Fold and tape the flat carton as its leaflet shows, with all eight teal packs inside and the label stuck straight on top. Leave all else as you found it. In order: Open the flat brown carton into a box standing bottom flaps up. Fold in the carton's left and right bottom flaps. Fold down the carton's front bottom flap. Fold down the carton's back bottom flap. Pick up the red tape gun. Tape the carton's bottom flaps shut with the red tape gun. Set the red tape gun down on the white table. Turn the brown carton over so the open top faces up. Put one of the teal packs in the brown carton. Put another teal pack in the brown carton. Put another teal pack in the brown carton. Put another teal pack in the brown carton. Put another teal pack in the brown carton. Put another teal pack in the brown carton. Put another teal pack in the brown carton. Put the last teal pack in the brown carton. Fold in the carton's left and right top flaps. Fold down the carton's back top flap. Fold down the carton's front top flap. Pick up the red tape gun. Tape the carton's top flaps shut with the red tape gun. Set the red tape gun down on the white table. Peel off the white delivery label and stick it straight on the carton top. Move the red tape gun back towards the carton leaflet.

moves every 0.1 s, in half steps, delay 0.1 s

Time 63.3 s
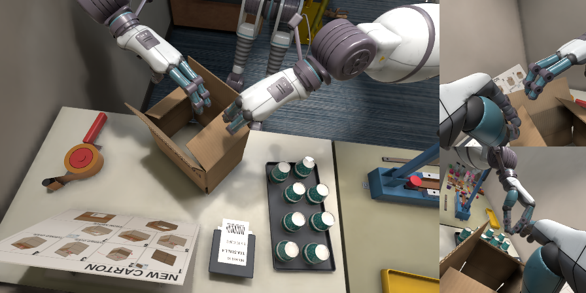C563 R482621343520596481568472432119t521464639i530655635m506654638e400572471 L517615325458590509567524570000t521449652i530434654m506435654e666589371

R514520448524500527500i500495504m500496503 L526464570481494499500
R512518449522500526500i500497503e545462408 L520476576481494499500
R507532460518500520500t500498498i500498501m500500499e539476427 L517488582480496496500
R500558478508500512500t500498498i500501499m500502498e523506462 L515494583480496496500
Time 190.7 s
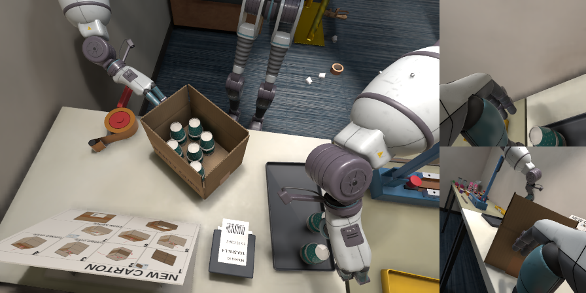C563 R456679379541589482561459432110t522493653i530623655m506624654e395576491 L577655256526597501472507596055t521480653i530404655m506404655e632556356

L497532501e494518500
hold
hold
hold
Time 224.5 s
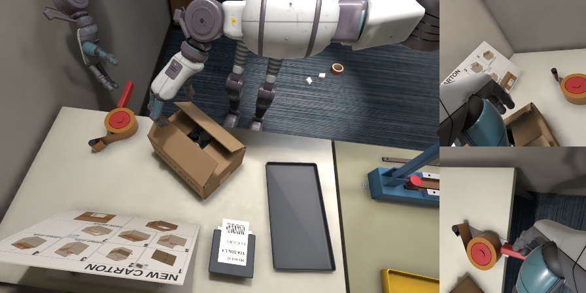C563 R414664401571530437460592499110t521493653i530623655m506623654e396567536 L477640349500600500570500572085t521495653i530390655m505389655e610569355

hold
R497500501 L497500501
hold
hold
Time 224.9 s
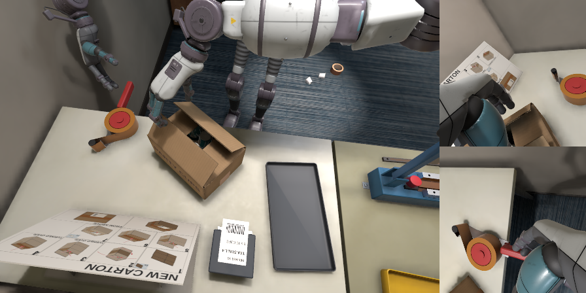C563 R413664401571530437460592499110t521493653i530623655m506623654e396567536 L476640349500600500570500572085t521495653i530390655m505389655e609569355

hold
Rt502501500i500501500
Rt529518502i501511497m500507500
Rt563552491i503526489m500524498
Rt570585468i506545472m500544489
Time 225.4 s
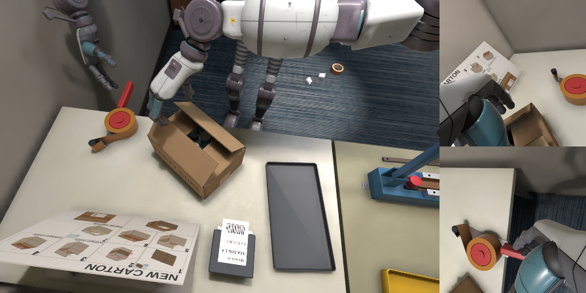C563 R413664401571530437460592499107t539501655i530630653m506627655e396567536 L476640349500600500570500572085t521495653i530390655m505389655e609569355

Rt537602446i507541469m500550479
Rt492587447m500539475
hold
Rt486517489i500502498m501505495
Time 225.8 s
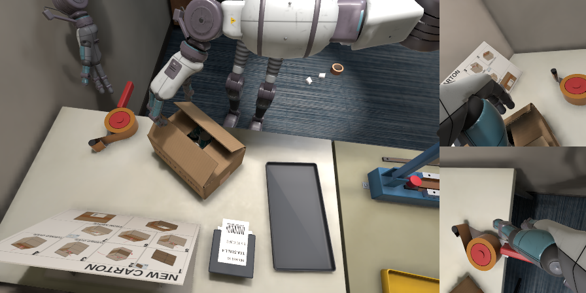C563 R413664401571530437460592499044t589614599i537675622m506683632e396567536 L476640349500600500570500572085t521495653i530390655m505389655e609569355

Rt497503499i499487510m501492507
Rt502497503i497458519m501468518
Rt503496503i496436511m500440515
Rt503495503i497446500m500438503
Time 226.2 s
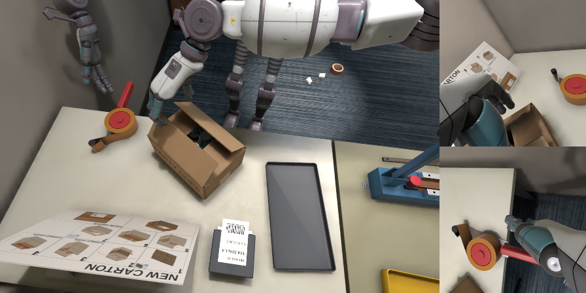C563 R413664401571530437460592499013t580622596i535647637m507664643e396567536 L476640349500600500570500572085t521495653i530390655m505389655e609569355

Ri499467491m500454492
Rm500479492
Ri500495497m500491495
hold
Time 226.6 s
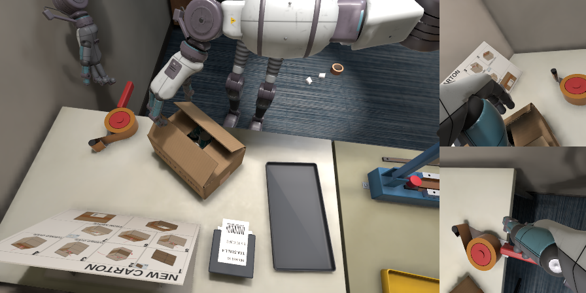C563 R413664401571530437460592499000t583618598i533601630m507607639e396567536 L476640349500600500570500572085t521495653i530390655m505389655e609569355

R498512499500498500500m500499499 L500504500
R495548496500492500500 L500522500
R494584493500488500500 L500540500
R495602491500488500500e490526432 L498550499
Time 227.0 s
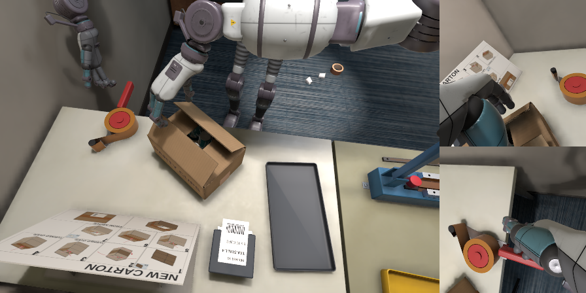C563 R413670401574530440460592497000t583618598i533601630m507605637e395568533 L477643349500600500570500572085t521495653i530390655m505389655e609570355

R502600490500492500500e493528435 L497546497
R514594492e496532438 L500544500
R532586495i499491496m500491496 L501544503
R556558490i499484492m500482491 L503546503t500499501e494522504
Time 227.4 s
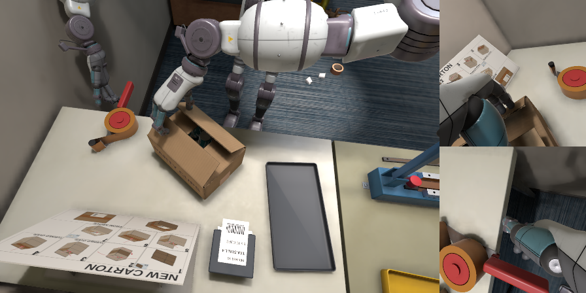C563 R415690399577530444461592495000t583618598i533600630m507605637e394574520 L476652349500600500570500572085t521495653i530390655m505389654e608576355

R572532485i499484491m500483490 L501548503t500501501i500498500m501499500e495520502
R566510485i500486490m500484489 L500540500t500503501i500497500m501498500
R551506490i500488489m500487488 L502536501
R535500492i500490488m500488487 L502526501t501504500i500499500m500496501
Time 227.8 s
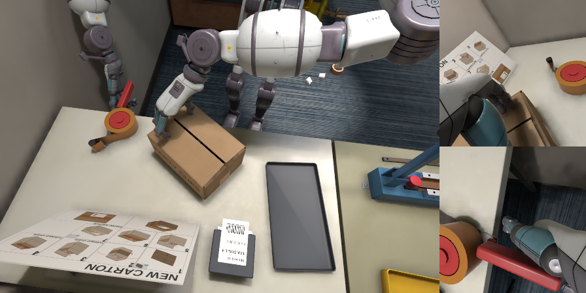C563 R428696397577530443460592495000t583618598i532580618m507583624e394578513 L476659349500600500570500572086t521495654i530388655m506390654e607579356

R526500493i500491488m500490487 L502520501
R513498494i500501502m500492486 Lm500495501
Rm501491486 Lt501503499m500494501
Rm500491485
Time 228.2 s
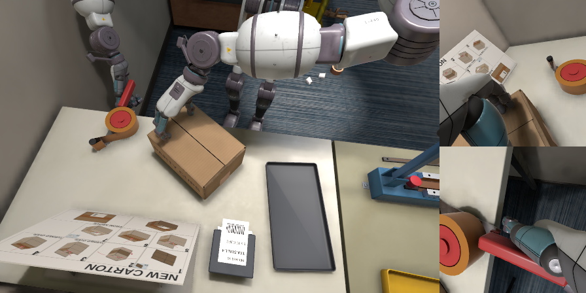C563 R433696396577530443460592496000t583618598i533573610m507570606e394577511 L476660349500600500570500572087t521496654i530387655m506390654e607580356

R498500499m500492485 Lt501504499m500493502
Ri500499499m500500501 Lt502503500m500493502
Rt499501500i500498498m500500499 Lm500493502
Ri500497497m500500499 Lm500493501
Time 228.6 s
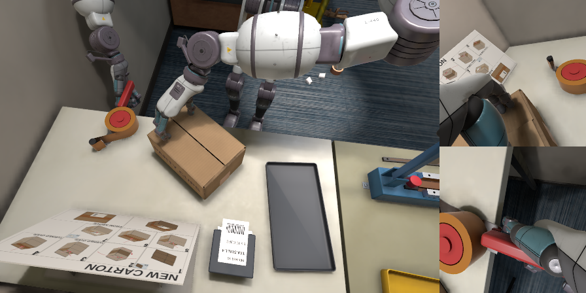C563 R432696396577530443460592496000t583618598i532576613m507563595e394577511 L476660349500600500570500572089t521497653i530387655m506389655e607581356

Rt497502500i500497496m500500498 Lm500493501
Rt494503499i500496495m500500497
Ri500496494m500500496 Lm500493501
Ri500496495
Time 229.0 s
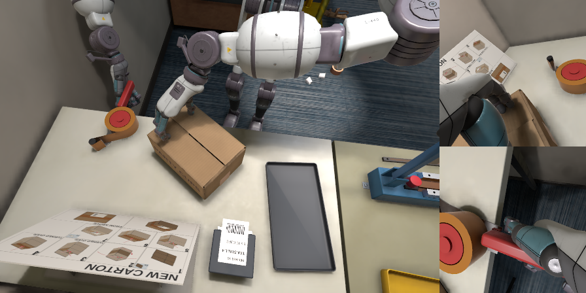C563 R432696396577530443460592496000t579620597i532571608m507563593e394577511 L476660349500600500570500572090t521498653i530387655m506388655e607581356

Rt502499501i500497495m500499495 Lm500493500
Rt506497501i500497495m500499495
Ri500497495 Lt502501500
Ri500497495m500500495 Lt502500500
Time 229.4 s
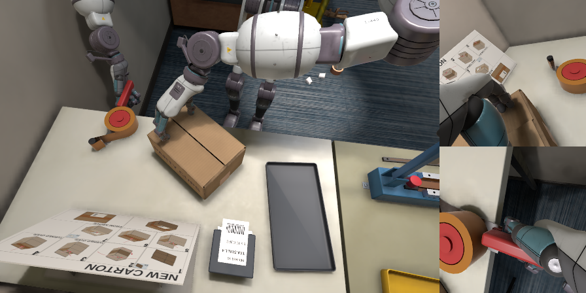C563 R432696396576530443461592495000t581619598i532568602m507562589e394577511 L476660349500600500570500572091t521498653i530387655m506385655e607580356

Rm500500495
Ri500498495 Lm499496500
Ri500498495m500500495 Lm499497500
hold
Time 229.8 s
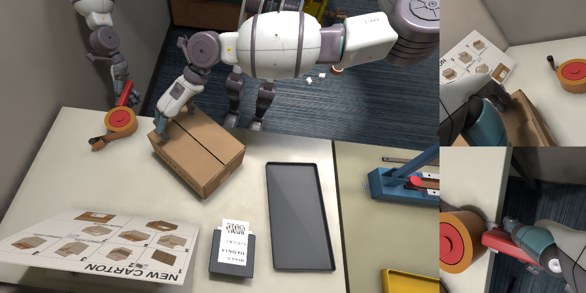C563 R432696396576530443461592495000t583619598i532566601m507561588e394577511 L476660349500600500570500572091t521498653i530387655m506385654e607580356

Ri500498497m500500496 Lt501499501m500498501
Ri500498496
Lm500498501
R499502497 Lt501498500i500501500m500499500
R500502496 Lt500491500i500506500m500503500
Lt501484500i500510500m500506500
Lt501479500i500511500m500508500
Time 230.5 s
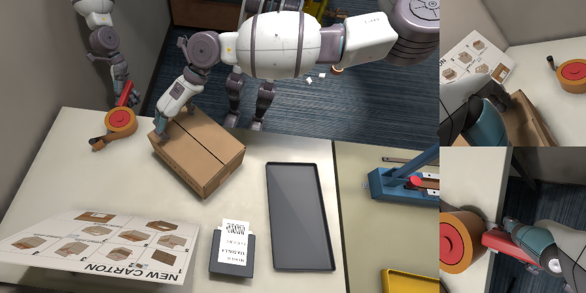C563 R432696396576530443461592495000t583618598i532565600m507561587e394577511 L476660349500600500570500572090t521498653i530389655m506385654e607580356

Lt501484500i500505500m500507500
Lt500495500i500500501m500502500
hold
Lt500503500i500497500m500499500
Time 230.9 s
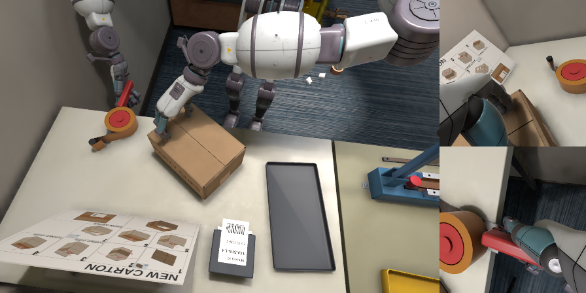C563 R432696396576530443461592495000t583618598i532565600m507561587e394577511 L476660349500600500570500572072t522486653i530395655m506391654e607581356

Lt500505500m500498500
R501498498503500499500 Lt500507500i500495499
R501476496514500497500e498482499 Lt500508500i500494500m500498501
R502446490526500495500e497468497 Lt500508500
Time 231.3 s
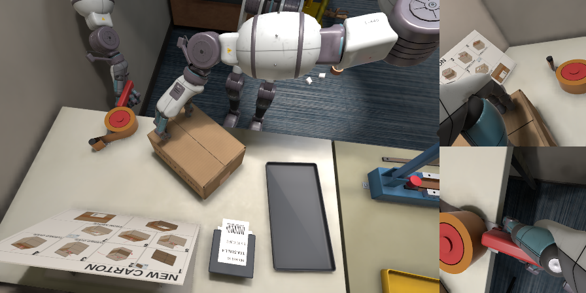C563 R433696396577530443461592497000t583618598i532565600m507561587e394577511 L476660349499600500570500572075t522487653i530393655m506390654e608581356

R503416475538502496500m500500498e496460488 Lt500507500
R507402466550506494500i500498496m500500497e496462471
R510392448555510491500i500498495e499460437 Lt500505500i500499500m500497500
R512388430556512490500
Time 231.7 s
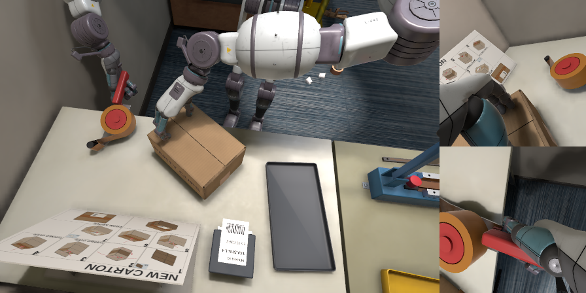C563 R434679391576542450466591525000t583618598i532565600m507561587e393570508 L476660349500600500570501572081t522491654i530389655m506390654e607581356

R513388413556516488500i500498495m500500495
R513394402555518485500
R508400391552522482500i500498495m500500495
R508404387546522481500m500500495e539468356
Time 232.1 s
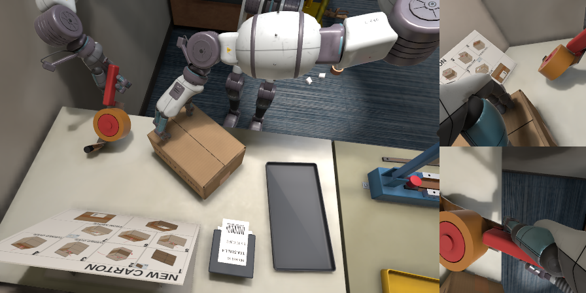C563 R436658374575552459481576563000t583619597i532564599m507560587e395562487 L476660349500600500570500572083t522493654i530389655m506390654e607581356

R521410390528516489500i500498495e540466380
R540416393508510501500m500500495e536464409
R550418399497510507500i500498495e532462429
R551420402496514511500m500500495
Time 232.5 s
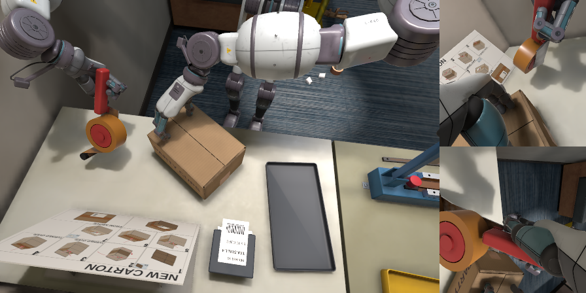C563 R441640352573555460493564576000t583619597i532563598m507560586e402556462 L476660349500600500570500572084t522493654i530389655m506390654e607580356

R549418401496516509500
R551422402498514506500i500498495
R555428403502514501500m500500495
R562428406503514497500e556472423
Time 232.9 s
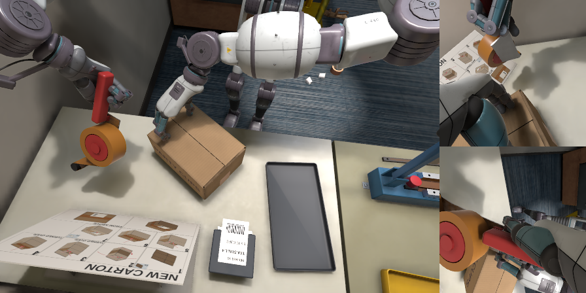C563 R452624332566558452499565576000t583618597i532563598m507560586e410549448 L476660349500600500570500572084t522493654i530389655m506389654e607581356

R577432412506512491500e560478425
R589436421509512488500e563486426
R600450432513512484500e563498428
R606452438514510480500e565502433
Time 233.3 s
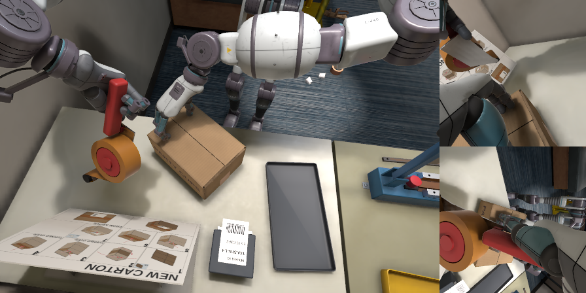C563 R469610315566556450510559580000t583618597i532563598m507559586e423545431 L476660349500600500570500572084t522493654i530388655m506389654e607580356

R609460446518508477500i500498495e569512433
R615458448519508473500e574520432
R616462451523508468500e583530430
R617468453526506465500e592540429
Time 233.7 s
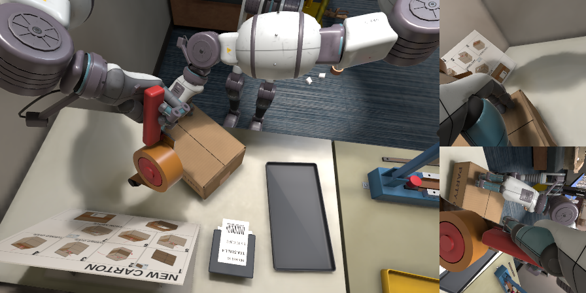C563 R492601303573550453525544586000t583618597i532562598m507559586e438547417 L476660349500600500570500572084t522493654i530389655m506389654e607580356

R620472461530506462500e595548434
R624482473532504463500m500500494e588552446
R627492494521502474500e550532472
R619502510507500488500e511510494
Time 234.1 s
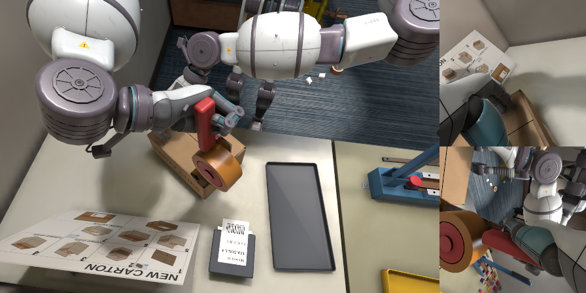C563 R518595297583540461536515592000t584618597i532562598m507559586e458557403 L476660349500600500570500572084t522494654i530389655m506389654e607580356

R574498514e494496504
R525500508
hold
hold
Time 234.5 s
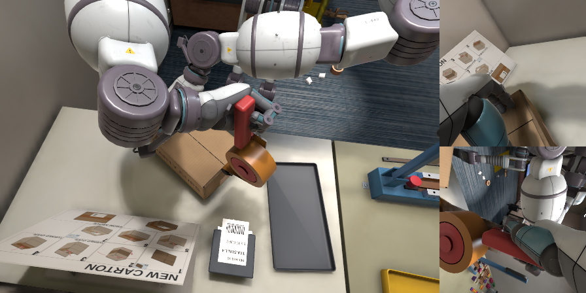C563 R532595299584537461537514592000t584618597i532562598m507559586e460558402 L476660349500600500570501572085t522494654i530388655m506389654e607580356

hold
hold
R516526504 L504518500
R529556507498498499500 L504522500
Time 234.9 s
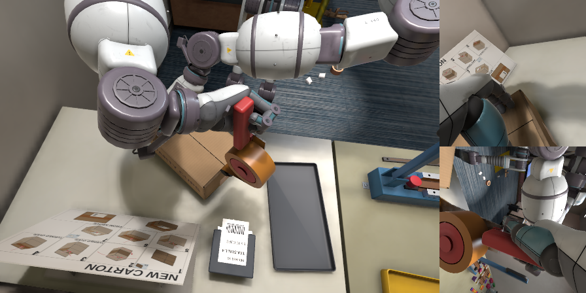C563 R532596298584537461537514592000t584618597i532562598m507559586e460558402 L476660349500600500570500572085t522494654i530388655m506389654e607580356

R528580506 L504526500
R511580500 L503526499
R498580499
R492578503
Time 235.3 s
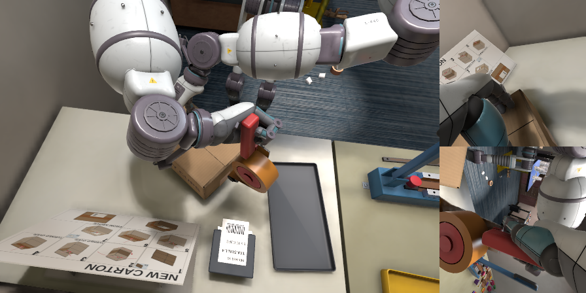C563 R537612300585536461536514592000t584618597i532562598m507559586e460566402 L476660349499600500570501572085t522494653i530389655m506389654e607581356

R482560512e484518509
R472538521
R467514524
R469504524
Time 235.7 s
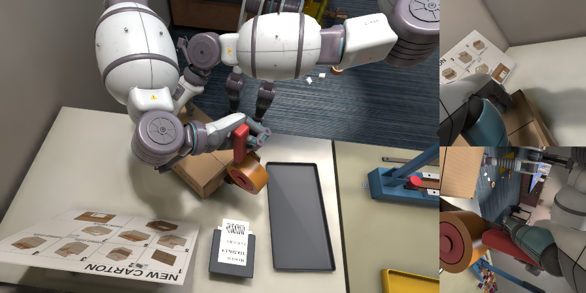C563 R533623303585536461536514592000t584618597i532562598m507559586e458572404 L476660349499600500570501572085t522494653i530389655m506389654e607581356

R471500525i500498494
R472496523
R478482513m500501494
R488464504i501499493
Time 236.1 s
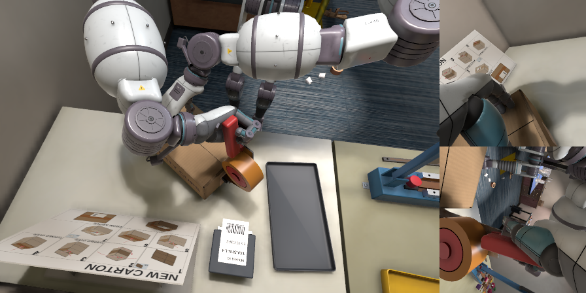C563 R529622308586533461536516592000t584618598i531560599m507558585e449572408 L476660349499600500570501572085t522494653i530389655m506389654e607581356

R491452501
R494450500i500499492m500501494
R494452498
R496454499
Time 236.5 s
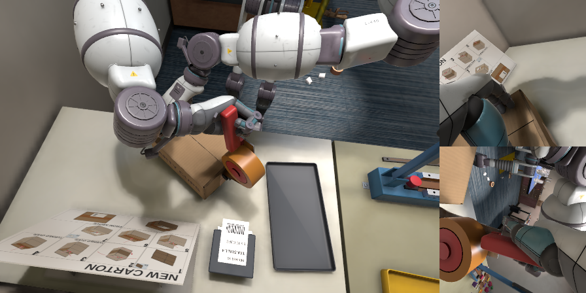C563 R528613308586532461536516592000t584618598i532559599m507557585e447568409 L476660349499600500570501572085t522494653i530389655m506389654e607581356

R495462502
R490476509
R477492519e478474513
R466502526
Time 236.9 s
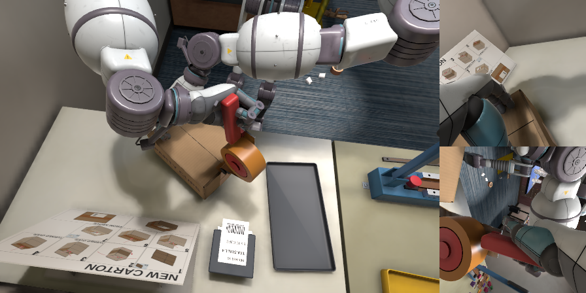C563 R528606310586534461536516592000t584618598i531559598m507557585e446564410 L476660349499600500570501572085t522494653i530389655m506389654e607581356

R460506531503500503500
R459510533502500501500m501501494
R460508530499500497500i501499493
R461508528499500497500
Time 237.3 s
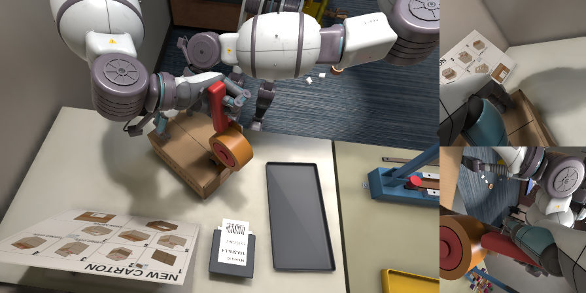C563 R521606317585534460536516592000t584618598i531559597m507557585e438562416 L476660349499600500570501572085t521494653i530388655m506389654e607581356

R461508528499500497500
R463506528498500495500
R462506530496498494500e465504534
R464508527e470502533
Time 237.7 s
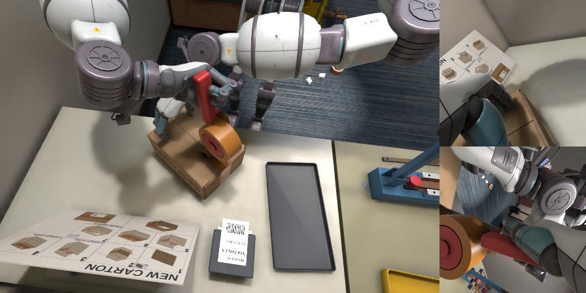C563 R514605323586531459537517591000t584618597i532558597m507557585e429562423 L476660349499600500570501572085t521494653i530388655m506389654e607581356

R474508516499500497500e481502521
hold
hold
hold
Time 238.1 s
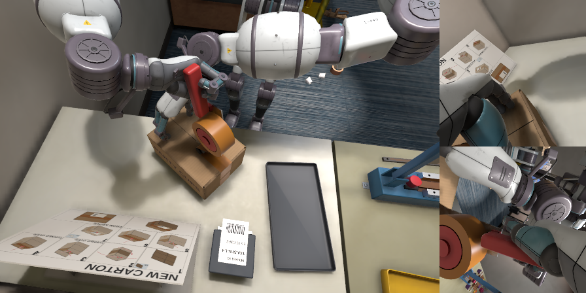C563 R510605327586529459537518591000t584618597i532558597m507557585e425562428 L476660349499600500569501572085t521494653i530388655m506389654e607581356

L518492514
L535462531
L557458552t500502500i500499500e552474494
R502508501i500499493 L575476572i500499500e561482498
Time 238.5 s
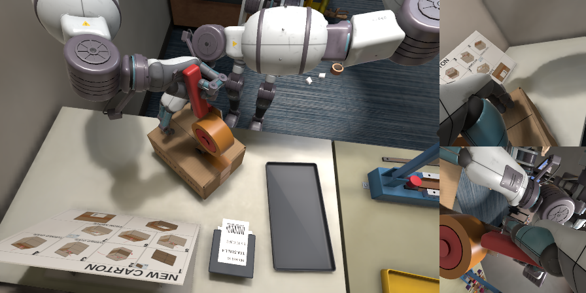C563 R510605326586530459537518591000t584618597i532558597m507557585e425562428 L480656353500600500570500572087t522495654i530388655m506387654e611580356

R503508503 L585498585e566498502
R500506504499498497500 L586498581e566502507
R481506521495498491500 L590500567e572500509
R459506538490500487500 L593502547e579498512
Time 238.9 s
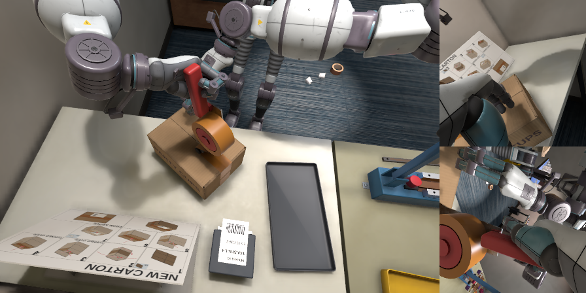C563 R510605327587529460536519591000t584618597i532558597m507557585e425562428 L497654370499600499570501572088t522496654i530387655m506387654e624578356

R444508549487502484500 L585502508e584492516
R444508551487500484500 L572502470e581486517
R446510550487498484500 L566502446e579482518
R447514548489498485500 L566506440e578484520
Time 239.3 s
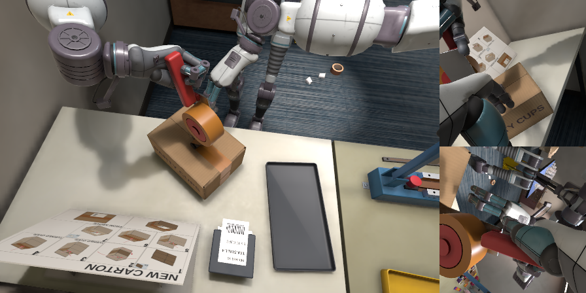C563 R500604337589516457539524589000t584618597i532558597m507557585e415566440 L514654369499600499570501572088t522496654i530387655m506387654e641577359

R448514546489500485500 L566502440e577484524
R447514548489500485500 L561502442e568484524
R446516550489500485500 L536502437e541486516
R444518551489498485500 L507504428e507490503
